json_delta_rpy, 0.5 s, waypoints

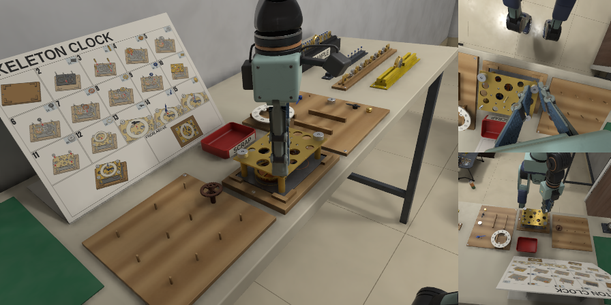R 402 60 75, 0 0 -100, -47 88 0, 19. Base. Camera 130 451 396, 60 -60 -53, -75 -65 -11

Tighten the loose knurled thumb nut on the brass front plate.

{"arm": {"position": {"x": -0.1, "y": 0.0, "z": 0.0}, "rotation": {"roll": -0.4, "pitch": 0.1, "yaw": -46.1}, "grip": 0.10}}
